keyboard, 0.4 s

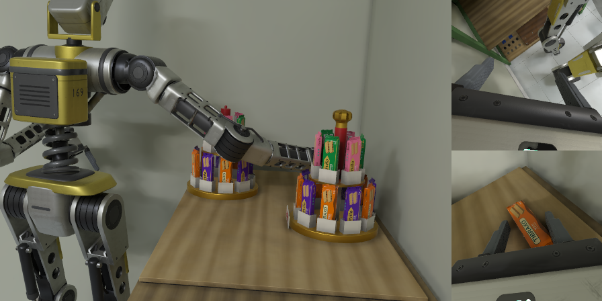R 360 411 1526, 41 50 76, 88 0 -47, 62. L -472 434 1566, 57 78 -25, -71 32 -62, 110. Base. Camera 1292, 1 20 98, 100 -4 0

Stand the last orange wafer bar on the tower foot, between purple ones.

R> f1 q1 x3
